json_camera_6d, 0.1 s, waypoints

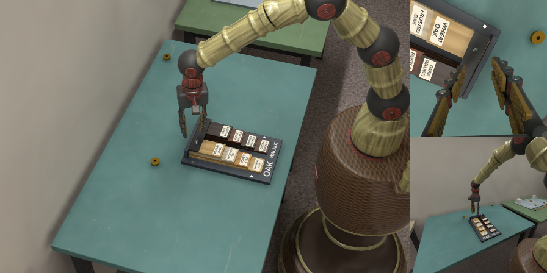R -38 -29 1852, 0 66 76, -98 14 -12, 46. Base. Camera 1487, -1 -65 -76
{"arm": {"position": [-0.038, -0.029, 1.852], "rotation": [0.181, 0.743, -0.645, -0.984, 0.138, -0.117], "gripper": 0.046}, "base": [0.000, 0.000, 0.000]}

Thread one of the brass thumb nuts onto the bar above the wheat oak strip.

{"arm": {"position": [-0.074, -0.009, 1.845], "rotation": [0.818, 0.437, -0.375, -0.576, 0.618, -0.535], "gripper": 0.043}, "base": [0.000, 0.000, 0.001]}
